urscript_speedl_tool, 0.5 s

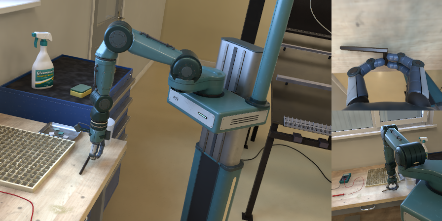R -147 716 1184, 0 100 1, 17 -1 99, 3, tips 0 -11 107, 10 7 109, -10 7 109. Camera 738, 6 38 92, 99 -15 0

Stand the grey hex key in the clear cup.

speedl(in_tool([0.002, 0.030, -0.223, -0.39, -0.01, -0.01]), a=5)
rq_move(255)
set_thumb([0.000, 0.002, 0.000])
set_index([0.000, -0.002, 0.000])
set_middle([0.000, 0.000, 0.000])
